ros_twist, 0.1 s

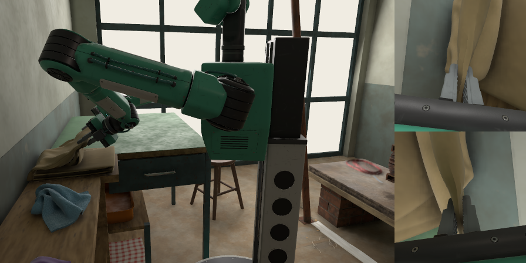R 667 -217 916, 62 59 -52, 51 19 84, 9. L 593 -20 917, 85 -6 -52, -52 -18 -84, 9. Base. Camera 111 977 1225, 6 -97 -25, -100 -6 1

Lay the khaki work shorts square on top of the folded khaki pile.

right_twist: {linear: {x: -0.054, y: -0.020, z: -0.046}, angular: {x: 0.01, y: -0.04, z: 0.00}}
right_gripper: {position: 0.004}
left_twist: {linear: {x: -0.059, y: -0.021, z: -0.047}, angular: {x: 0.01, y: -0.05, z: 0.04}}
left_gripper: {position: 0.004}
cmd_vel: {linear: {x: 0.000, y: 0.000}, angular: {z: 0.00}}
